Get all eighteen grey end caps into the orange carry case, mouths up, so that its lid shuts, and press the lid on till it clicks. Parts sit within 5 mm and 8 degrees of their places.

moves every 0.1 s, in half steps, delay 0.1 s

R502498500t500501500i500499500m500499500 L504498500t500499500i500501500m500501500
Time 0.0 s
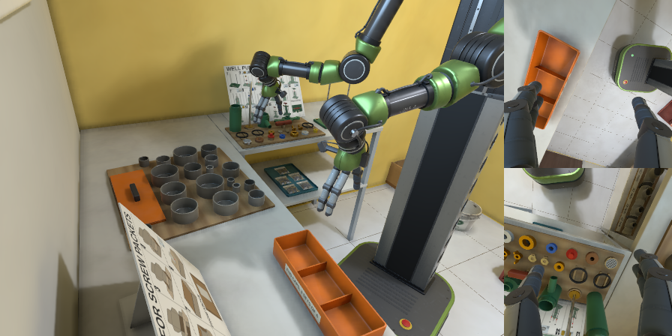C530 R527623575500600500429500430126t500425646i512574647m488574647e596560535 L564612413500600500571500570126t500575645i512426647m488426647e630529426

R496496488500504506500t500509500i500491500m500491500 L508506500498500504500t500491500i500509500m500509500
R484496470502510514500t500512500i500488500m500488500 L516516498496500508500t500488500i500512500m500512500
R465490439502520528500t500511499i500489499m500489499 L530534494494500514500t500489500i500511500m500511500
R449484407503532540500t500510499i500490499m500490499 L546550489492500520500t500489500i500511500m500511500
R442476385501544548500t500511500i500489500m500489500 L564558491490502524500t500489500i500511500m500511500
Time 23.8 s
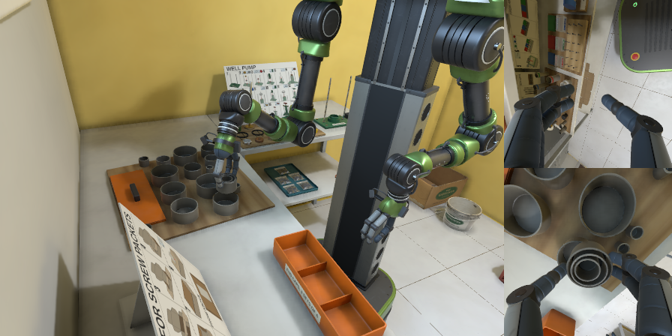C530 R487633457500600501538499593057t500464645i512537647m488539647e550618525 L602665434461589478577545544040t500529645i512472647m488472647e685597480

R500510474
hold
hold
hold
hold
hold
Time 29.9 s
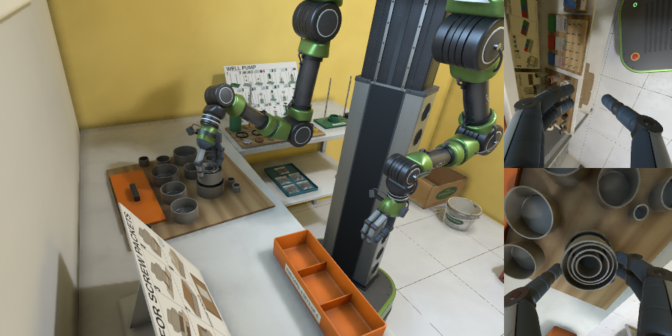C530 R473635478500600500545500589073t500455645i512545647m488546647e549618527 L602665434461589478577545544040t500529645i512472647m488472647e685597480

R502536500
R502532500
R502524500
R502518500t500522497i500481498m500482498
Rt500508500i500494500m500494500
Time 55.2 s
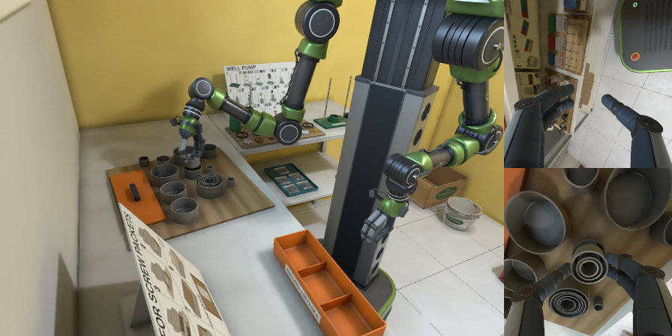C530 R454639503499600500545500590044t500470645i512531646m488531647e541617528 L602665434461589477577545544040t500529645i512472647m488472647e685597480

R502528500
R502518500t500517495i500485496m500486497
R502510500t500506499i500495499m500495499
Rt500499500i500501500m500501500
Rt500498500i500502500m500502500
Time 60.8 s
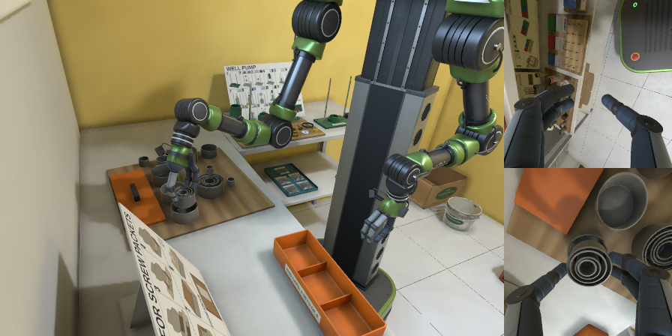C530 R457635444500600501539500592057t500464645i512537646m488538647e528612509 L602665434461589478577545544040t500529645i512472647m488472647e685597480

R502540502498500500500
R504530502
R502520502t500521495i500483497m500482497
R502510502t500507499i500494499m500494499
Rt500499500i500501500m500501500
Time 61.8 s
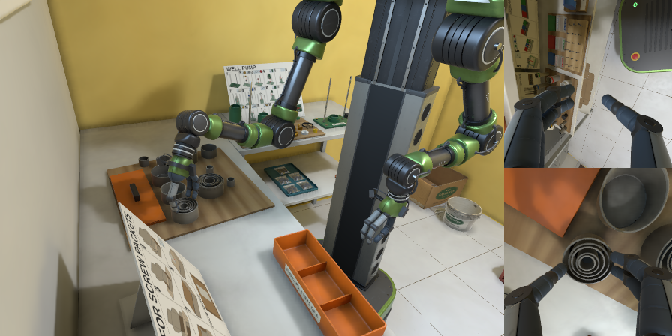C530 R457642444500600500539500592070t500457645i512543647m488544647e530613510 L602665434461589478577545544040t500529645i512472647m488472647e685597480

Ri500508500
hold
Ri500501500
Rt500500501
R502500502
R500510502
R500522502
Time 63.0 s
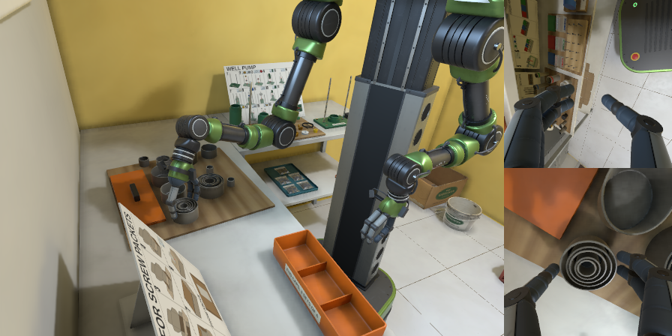C530 R457646444500600500539500592076t500453646i512545647m488546647e530613511 L602665434461589478577545544040t500529645i512472647m488472647e685597480

Rt500505500i500497500m500496500
Rt500516498i500489499m500488499
R502498502t500527496i500481498m500480498
R502484502t500529494i500479497m500478497
R502464502t500530494i500476496m500475496
R500432506
R498410518
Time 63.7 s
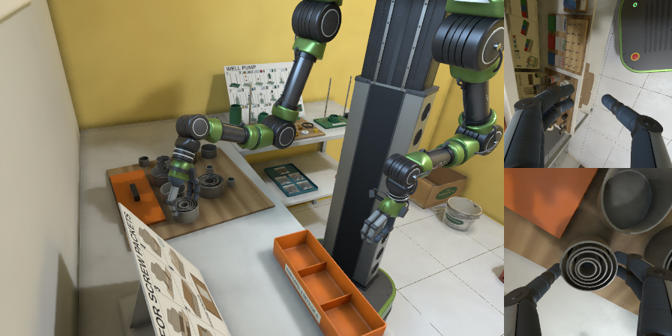C530 R457643444500600500539500592072t500455645i512544647m488545647e530613510 L602665434461589478577545544040t500529645i512472647m488472647e685597480

R493418556
R485446596
R482476628
R480490640
R480496642
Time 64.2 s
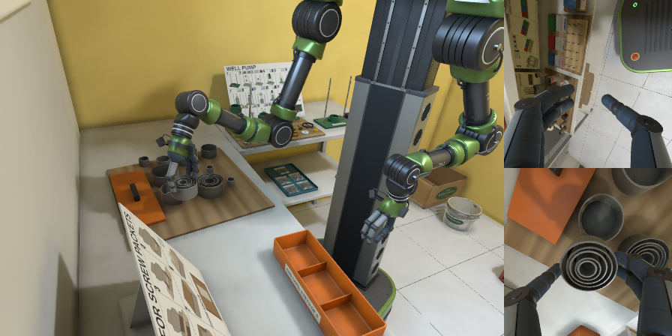C530 R454631463499600499539501592072t500455645i512544647m488545647e530614516 L602665434461589478577545544040t500529645i512472647m488472647e685597480

R478498642502502500500
R478498640
R480498642
R480498642
R480498642
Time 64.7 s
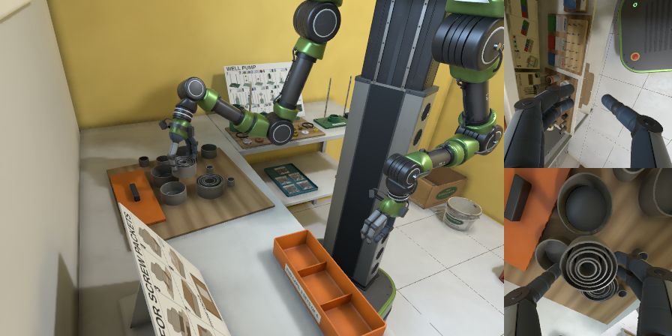C530 R450631489499600500540500592072t500455645i512544647m488545647e531615525 L602665434461589478577545544040t500529645i512472647m488472647e685597480

R480498642
R480498640
R480498636500502500500
R482498624
R488502598
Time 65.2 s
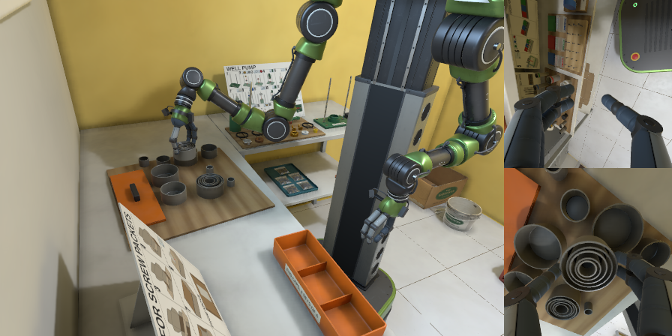C530 R445631519499600499540501591072t500455645i512544647m488545647e529615532 L602665434461589478577545544040t500529645i512472647m488472647e685597480

R491504568
R497502536502500500500
R498500516
hold
hold
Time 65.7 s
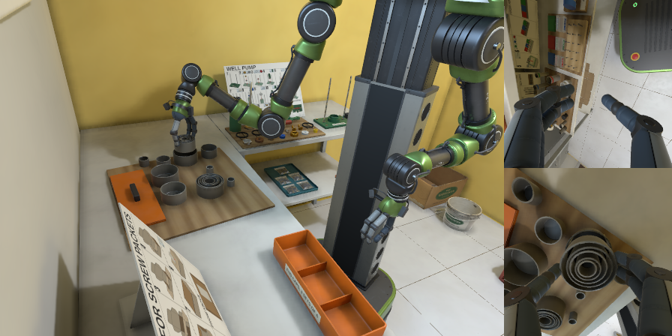C530 R443632530500600500541500591072t500455645i512544647m488545647e527614535 L602665434461589477577545544040t500529645i512472647m488472647e685597480

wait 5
R504498498
hold
hold
hold
R500506498
R500516498
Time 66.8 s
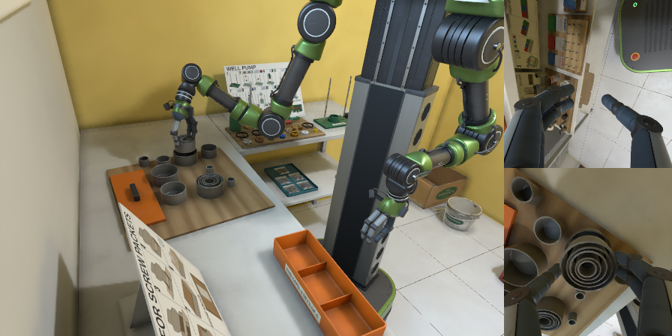C530 R443632530500600500541500591072t500455645i512544647m488545647e527614535 L602665434461589477577545544040t500529645i512472647m488472647e685597480

R500528498
R502532500
R502534500
R502530500
R502522500
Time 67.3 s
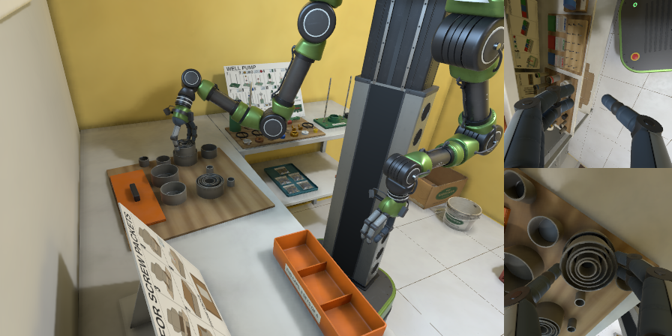C530 R443639530500600500541500591072t500455645i512544647m488545647e530615534 L602665434461589477577545544040t500529645i512472647m488472647e685597480

R504516500t500522497i500482498m500481498
R504508500t500507500i500494500m500493500
R502504500t500499500i500501500m500501500
Rt500498500i500502500m500502500
Rt500498500i500503500m500503500
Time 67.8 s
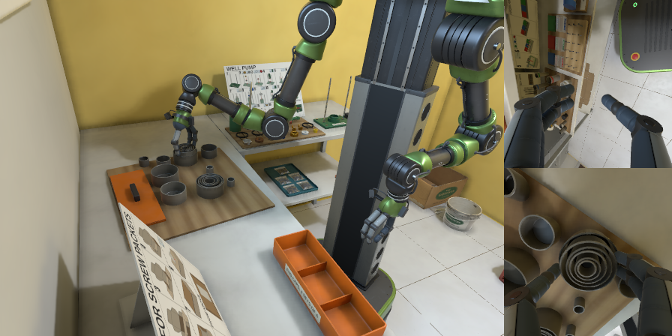C530 R443642530500600500541500591076t500453645i512545647m488546647e531615534 L602665434461589477577545544040t500529645i512472647m488472647e685597480

Rt500497500i500504500m500504500
Rt500489500i500512500m500512500
Rt500489500m500510500
hold
hold
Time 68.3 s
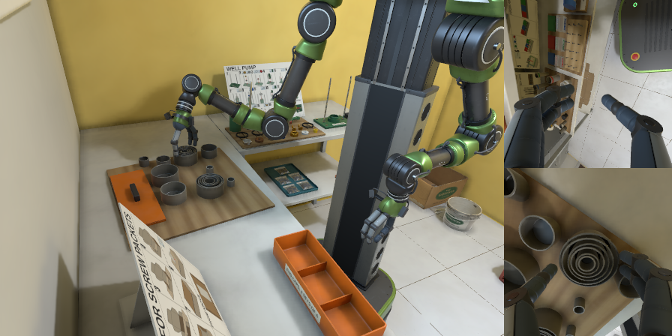C530 R443642530500600500541500591097t500442645i512556647m488557647e531615534 L602665434461589477577545544040t500529645i512472647m488472647e685597480

R502500500
R502510500
R502522500
R502522500
R500516500t500505500i500496500m500497500
Rt500513500i500488500m500489500
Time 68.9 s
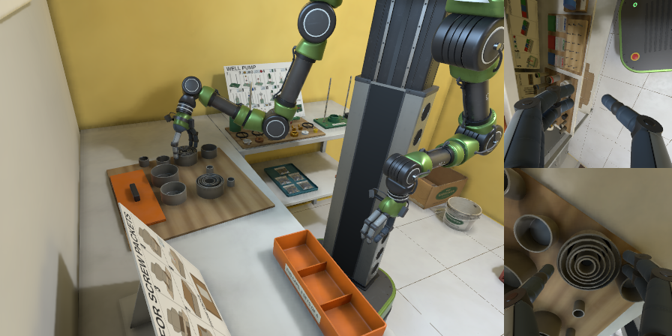C530 R443645530500600500541500591100t500441645i512558647m488558647e532615534 L602665434461589477577545544040t500529645i512472647m488472647e685597480

R502504500t500513500m500489500
Rt500506500i500501500m500489500
Rt500510501i500493501m500494501
Rt500522499i500484500m500486500
R502498500t500531497i500475499m500478500
R502484500i500476499
R502464500t500531496i500474498m500475499
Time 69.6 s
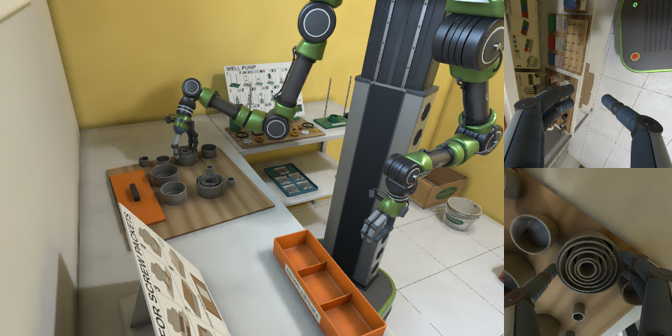C530 R443645530500600500541500591086t500449645i512552647m488553647e532615534 L602665434461589477577545544040t500529645i512472647m488472647e685597480

R502430496t500530496
R508406488500498500500
R531414456500494500500
R557442421500488500500
R576472393500484500500
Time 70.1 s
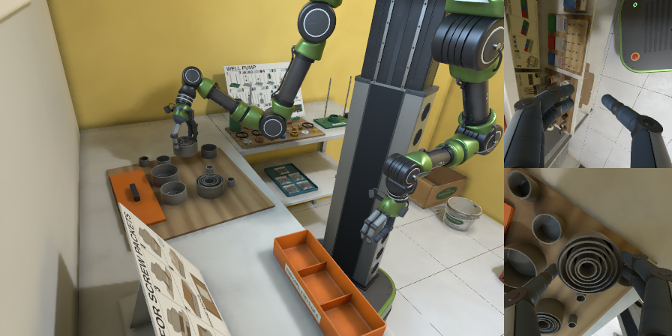C530 R446632526499600500539500592086t500450645i512552647m488553647e530615533 L602665434461589477577545544040t500529645i512472647m488472647e685597480

R582488383500482500500
R584494381500482498500
R584498381500482498500
R584498381498480498500
R584498381498480500500
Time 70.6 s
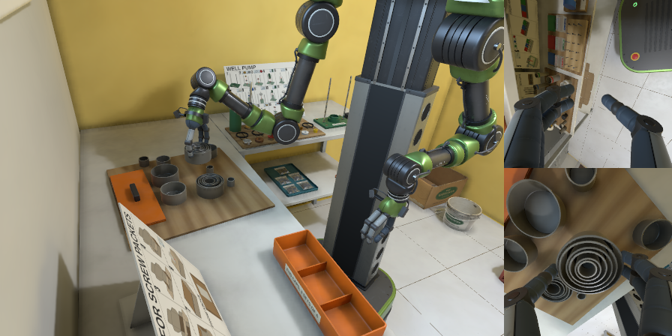C530 R463630502500600501527499596086t500450645i512552647m488553647e542618528 L602665434461589477577545544040t500529645i512472647m488472647e685597480

R584498381498482500500
R584498381498482500500
R582498381498482500500
R582498381498482498500
R582498381498482500500
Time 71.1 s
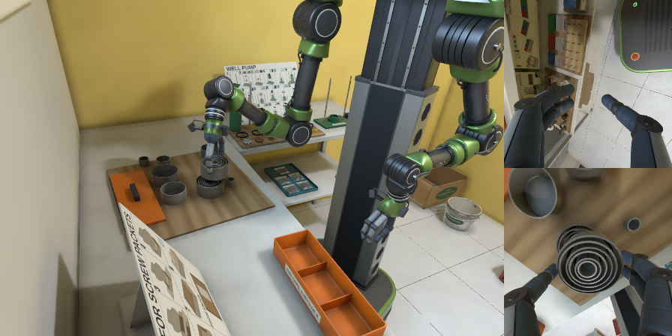C530 R482630475499600501512499599086t500450645i512552647m488553647e549618527 L602665434461589477577545544040t500529645i512472647m488472647e685597480

R582498381498482500500
R582498381498480500500
R582498381498480498500
R582498381498482498500
R584498379498482498500
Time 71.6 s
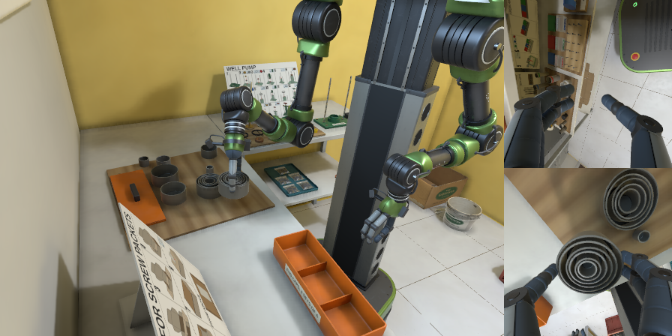C530 R497630452500600501500499600086t500450645i512552647m488553647e549618522 L602665434461589477577545544040t500529645i512472647m488472647e685597480

R582496379498482500500
R584496379498482500500
R582496379498482500500
R582498381498482500500
R582498381498482500500
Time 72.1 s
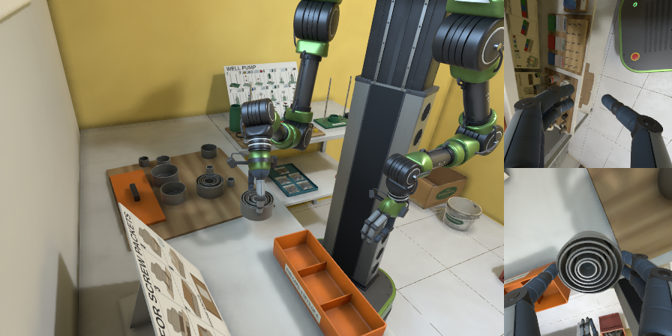C530 R515630427500600501487499599086t500450645i512552647m488553647e546616510 L602665434461589477577545544040t500529645i512472647m488472647e685597480

R582498381498482500500
R582496381498482498500
R582496381498480498500
R582496381498480498500
R582496381498482500500
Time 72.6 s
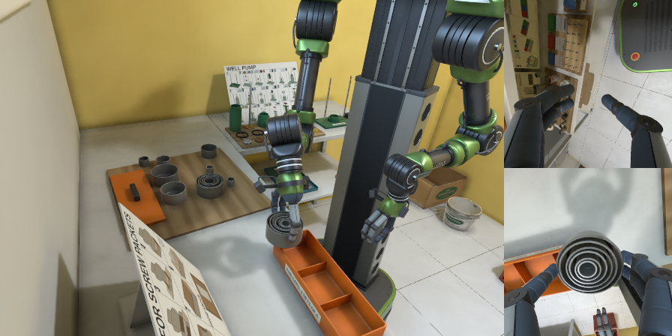C530 R534630399500600501472499596086t500450645i512552647m488553647e547610492 L602665434461589478577545544040t500529645i512472647m488472647e685597480

R578496387498482500500
R572496395498484500500
R557498417498486500500
R539502443
R520502470
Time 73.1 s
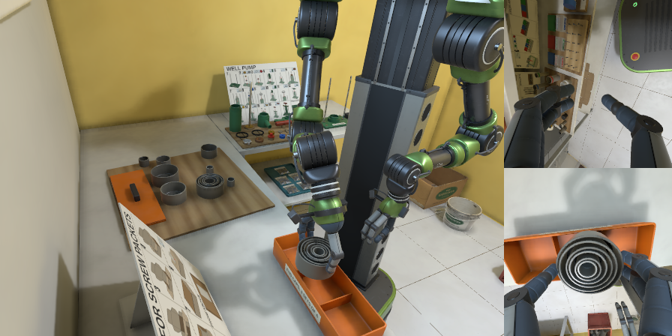C530 R548630379499600501462499592086t500450645i512552647m488553647e550602476 L602665434461589478577545544040t500529645i512472647m488472647e685597480

hold
hold
hold
hold
hold
hold
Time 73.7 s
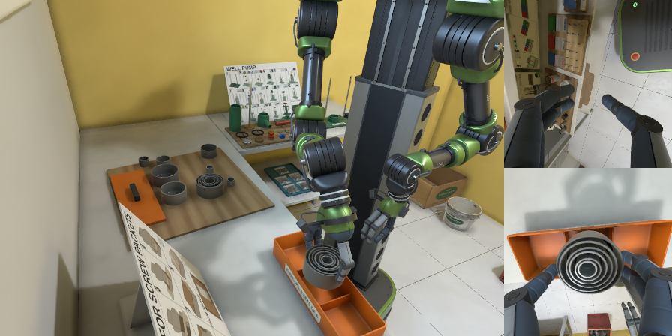C530 R549631377500600500462500592086t500450645i512552647m488553647e551601475 L602665434461589478577545544040t500529645i512472647m488472647e685597480

R498496506
hold
hold
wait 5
R498514502
R496532502
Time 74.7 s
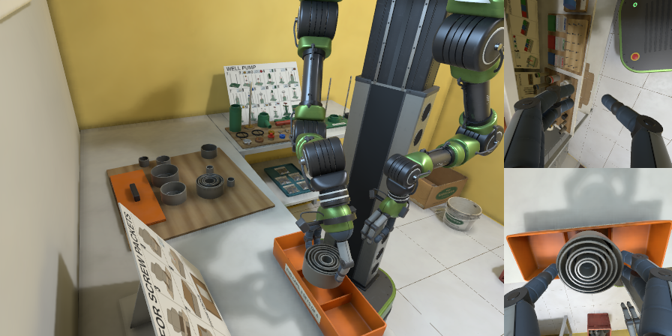C530 R549631378500600500462500592086t500450645i512552647m488553647e551601476 L602665434461589478577545544040t500529645i512472647m488472647e685597480

R496554502
R498564502
R498568504
R498560506
R498538506
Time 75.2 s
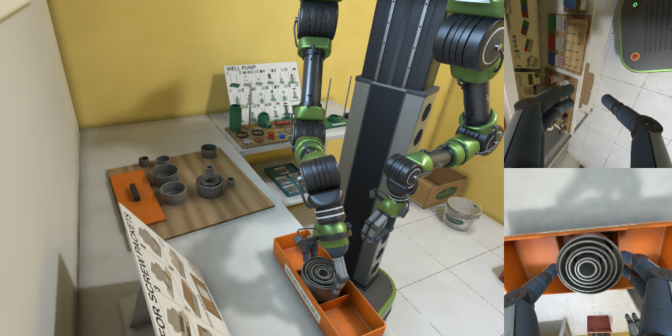C530 R549645378500600501462499592086t500450645i512552646m488553647e551603478 L602665434461589478577545544040t500529645i512472647m488472647e685597480

R498520504t500523499i500481500m500481500
Rt500508500i500493500m500494500
Rt500499500i500501500m500501500
Rt500498500i500502500m500502500
Rt500497500i500503500m500503500
Rt500496500i500504500m500504500
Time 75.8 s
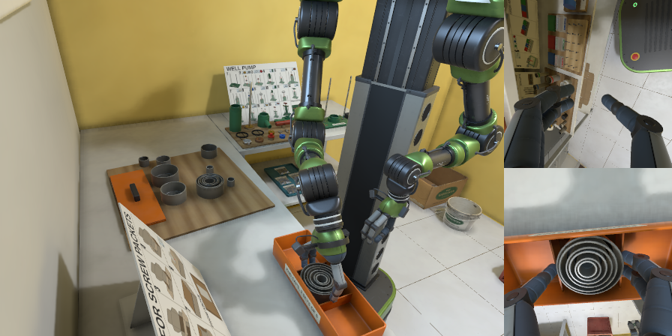C530 R549647378500600500462500592091t500447645i512555646m488556647e551603479 L602665434461589478577545544040t500529645i512472647m488472647e685597480

Rt500492500i500505500m500506500
Rt500494500i500502500m500503500
Rm500499500
Rm500498500
R500496504
R500484504
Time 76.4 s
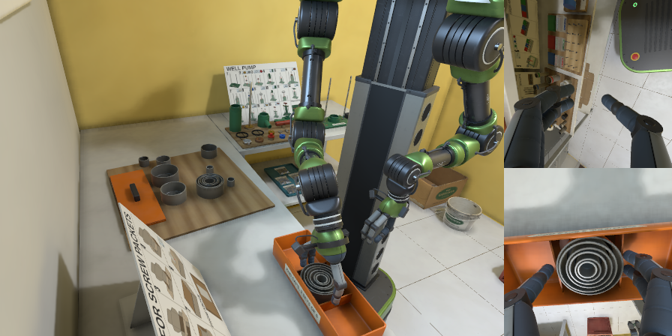C530 R549647378500600500462500592101t500440645i512558647m488559647e551603479 L602665434461589478577545544040t500529645i512472647m488472647e685597480

R498470508t500506500i500496500m500496500
R488452526t500513500i500488500m500488500
R475446550500502500500t500513500i500488500m500488500
R457456583500504500500t500513500i500488500m500488500
R446476607500506500500t500513500i500488500m500488500
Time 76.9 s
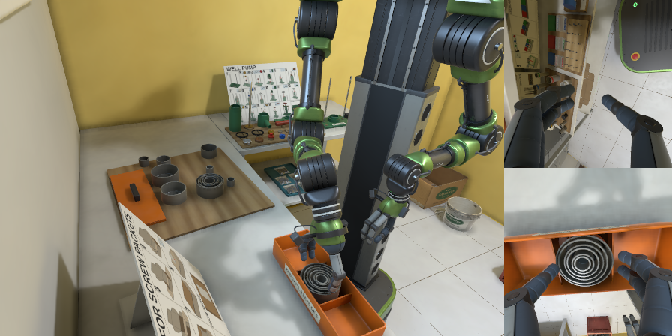C530 R545638384500600500463500593075t500454645i512546646m488546647e550606483 L602665434461589478577545544040t500529645i512472647m488472647e685597480

R438492623500508500500t500513500i500488500m500488500
R436498627500508500500t500512500i500488500m500488500
R436498627502508500500t500512500i500488500m500488500
R436500625502508500500t500506500i500488500m500488500
R436500625502508500500t500506499i500495499m500495499
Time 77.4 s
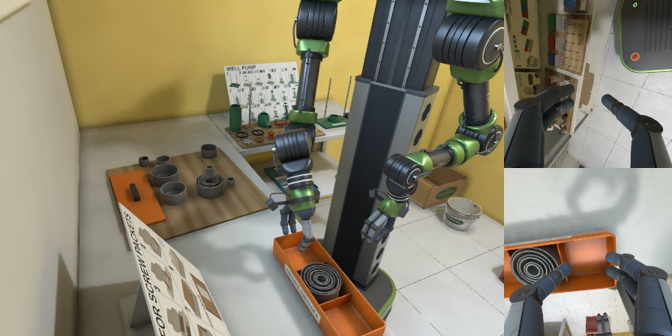C530 R532637410500600499468501595039t500472645i512528647m488529647e548614503 L602665434461589478577545544040t500529645i512472647m488472647e685597480

R436500627502508500500t500502500i500498500m500497500
R436500627502508500500t500505499i500496499m500496499
R436500627502508500500t500513496i500489497m500489497
R436500627502508500500t500502500i500498500m500498500
R436500625502508500500t500507498i500494499m500494499
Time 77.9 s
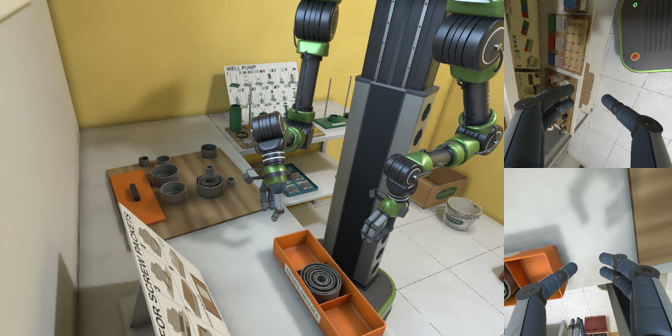C530 R519637433500600499473501596022t500481643i512520645m488520645e551618521 L602665434461589478577545544040t500529645i512472647m488472647e685597480

R436500625502508500500t500494503i500504502m500504502
R434500625502508500500
R434500625502508500500t500494502
R434500625500508502500
R436502625502508502500
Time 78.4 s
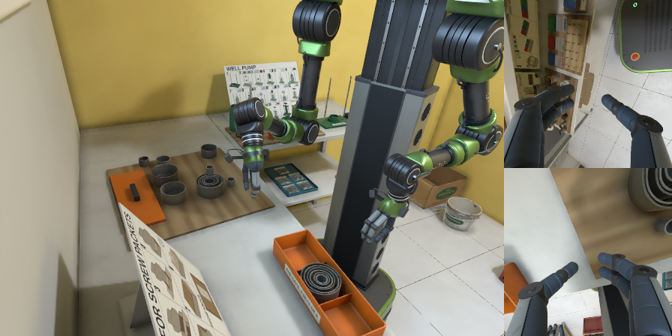C530 R504637462500600499479501598030t500476645i512523647m488523647e558619532 L602665434461589478577545544040t500529645i512472647m488472647e685597480

R436502623502510502500
R438502617502508500500
R444504609502508500500
R457512583
R471518554
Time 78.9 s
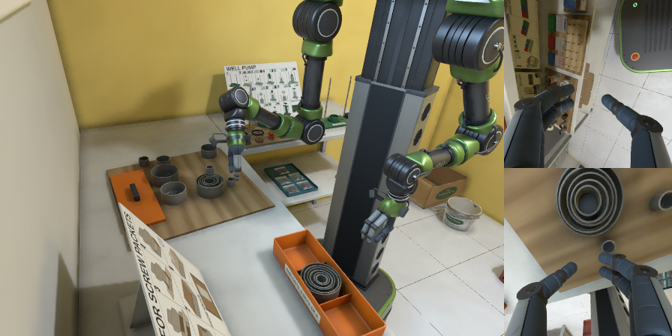C530 R493637484500600499485501599031t500475645i512523647m488523647e561619532 L602665434461589478577545544040t500529645i512472647m488472647e685597480

R484516528502502500500
hold
hold
hold
hold
hold
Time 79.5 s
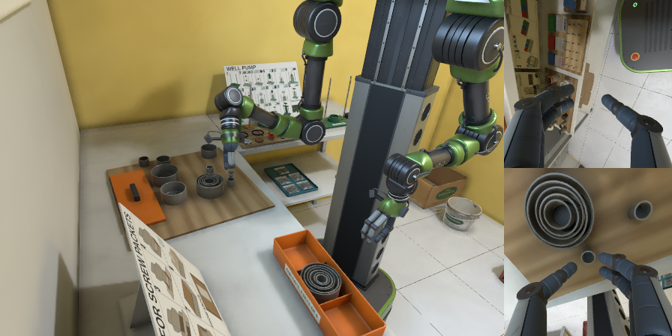C530 R490640489500600500486500599031t500475645i512523647m488523647e562618532 L602665434461589477577545544040t500529645i512472647m488472647e685597480

hold
hold
hold
R502502498
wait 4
R502510500
R504520500
